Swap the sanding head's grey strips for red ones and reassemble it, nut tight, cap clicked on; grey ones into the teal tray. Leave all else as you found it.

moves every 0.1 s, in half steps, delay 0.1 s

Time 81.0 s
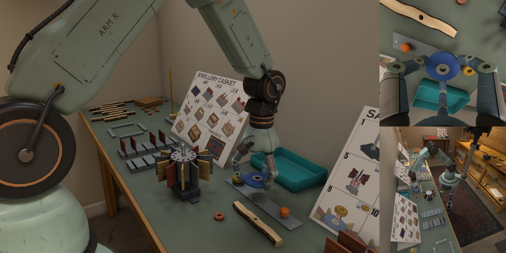C520 R544602411499600499467500594064t500460646i534520646m465520646e496474382

R500516500
R500506500
hold
hold
hold
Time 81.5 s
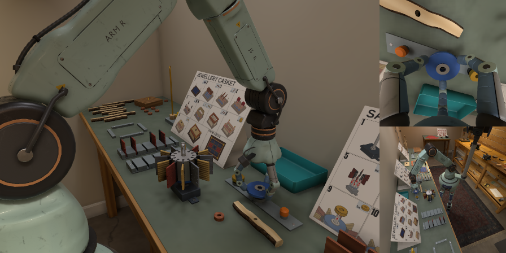C520 R544605411500600500468500595064t500460646i534520646m465520646e497476383

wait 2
R497510499500502500500i480487493
R497518499
R499520498
R500516500
hold
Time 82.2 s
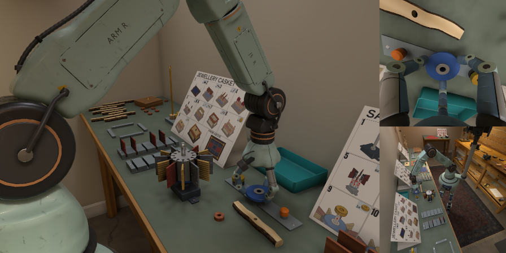C520 R544609411500600500469500595064t500460646i535519646m465520646e498478384

hold
R500502500t500513497i485491496m516490496
Rt500504499i495497499m505497499
Rt500499500i501500500m499500500
Rt500497500i503501500m497501500
Rt500495500i504502500m496502500
Rt500490500i509505500m492505500
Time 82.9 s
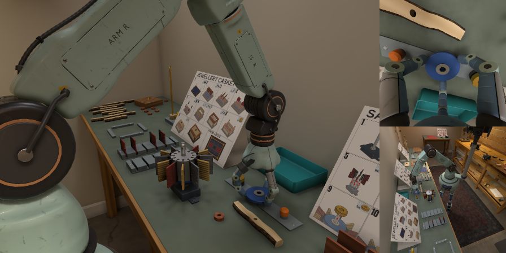C520 R544609411500600500469500595070t500457646i537521646m463522646e498478384

Rt500492500i507505500m493504500
Rt500496500i504503500m496503500
Rm499501500
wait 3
R500480500
R499458498500502500500t500506500i495497500m505497500
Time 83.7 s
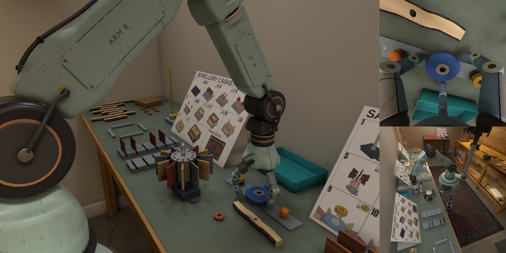C520 R544609411500600500469500595084t500450646i543525646m457525646e497477384

R489432492500514500500t500512500i489494500m510494500
R477414485500530500500t500512500m510494500
R456410475500558500500t500512500i490494500m510494500
R438420468499582503500t500511500i490494500m510494500
R428434471499594503500t500511500i490494500m510494500
